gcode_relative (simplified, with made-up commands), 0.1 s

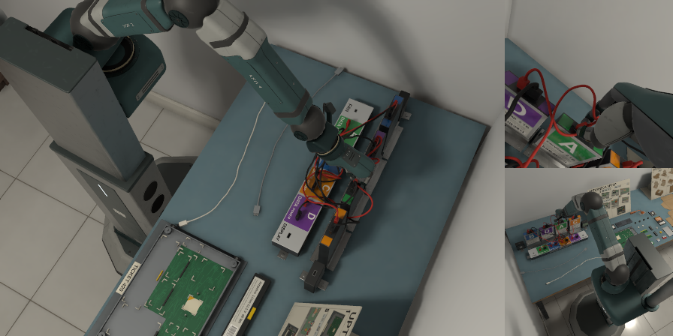R 129 -633 174, 5 -4 -100, 2 -100 4, 0, tips 15 38 123, 16 55 125, 6 45 63. Base. Camera -459 -804 1431, 35 29 -89, 52 -85 -7

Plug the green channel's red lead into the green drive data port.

M100 (thumb) 0.0 1.0 -1.0
M100 (index) 0.0 -1.0 -1.0
